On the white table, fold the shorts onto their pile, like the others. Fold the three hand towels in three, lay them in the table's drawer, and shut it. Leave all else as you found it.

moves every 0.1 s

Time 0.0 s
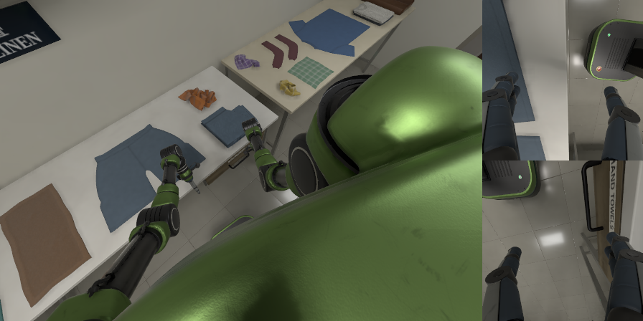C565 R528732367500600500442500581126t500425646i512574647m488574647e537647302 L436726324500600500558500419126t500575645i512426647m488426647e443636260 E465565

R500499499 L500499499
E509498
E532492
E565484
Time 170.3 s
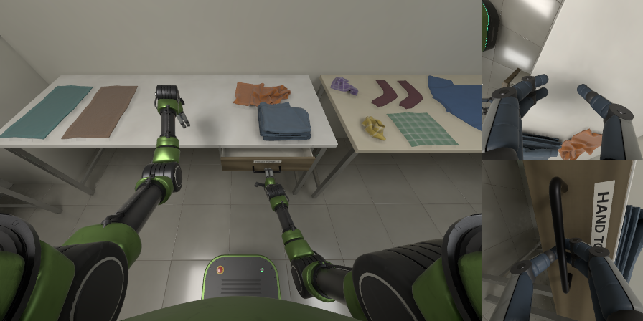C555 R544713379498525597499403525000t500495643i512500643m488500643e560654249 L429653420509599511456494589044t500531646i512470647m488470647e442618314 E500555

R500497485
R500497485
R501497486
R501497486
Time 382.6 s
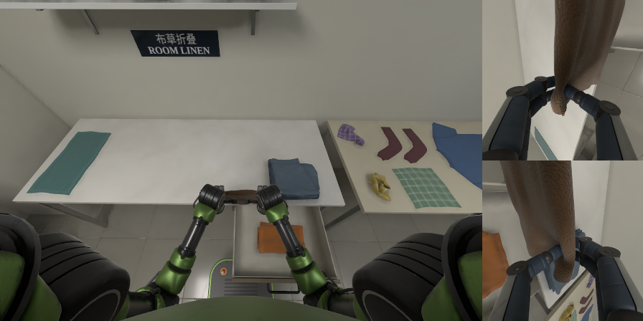C555 R530691335500571571501429571004t500493641i512514646m488514646e562653232 L480690335500571571500571429003t500509641i512488645m488488645e441653231 E500555

B480439500
B481441500
B482444499
B483447499
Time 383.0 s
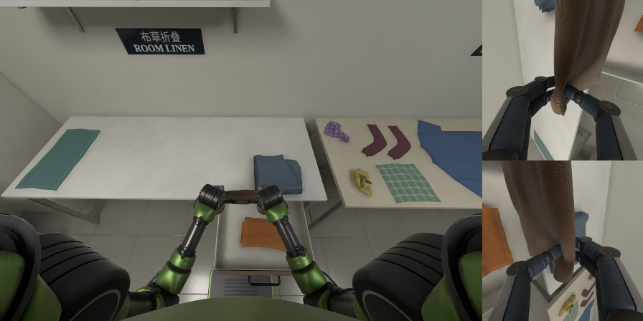C555 R530691335500571571501429571004t500493641i512514646m488514646e563654232 L480690335500571571500571429003t500509641i512488645m488488645e442654231 E500555

B484450500
B485453500
B486457500
B488460499
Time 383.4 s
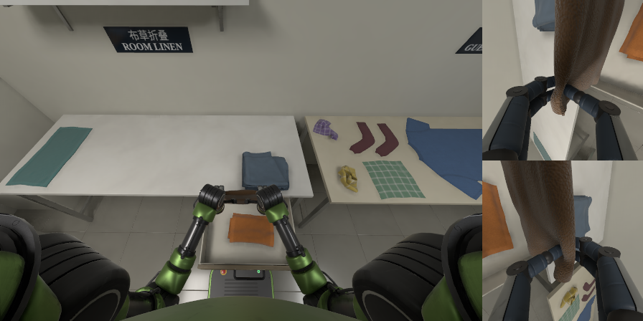C555 R530691335500571571501429571004t500493641i512514646m488514646e564654232 L479690335500571571500571429003t500509641i512488645m488488645e443654231 E500555

B489464500
B490468500
B491472500
B492475499
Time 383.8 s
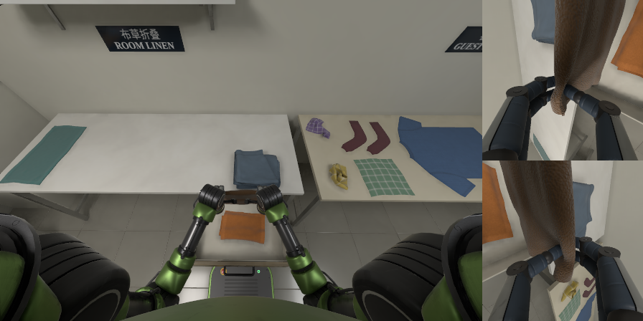C555 R530691335500571571501429571004t500493641i512514646m488514646e564654231 L479690335500571571500571429003t500509641i512488645m488488645e443654231 E500555

B493480500
B495484500
B496488500
B498492500
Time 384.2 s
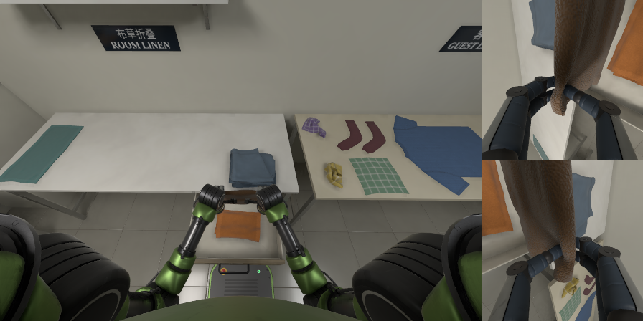C555 R530691335500571571501429571004t500493641i512514646m488514646e565654231 L479690335500571571500571429003t500509641i512488645m488488645e444654231 E500555

hold
hold
hold
hold
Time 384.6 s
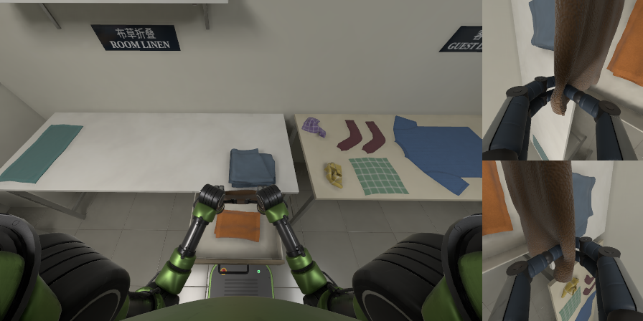C555 R530691335500571571501429571004t500493641i512514646m488514646e567653231 L480691335500571571500571429003t500509641i512488645m488488645e446653230 E500555

hold
hold
hold
hold
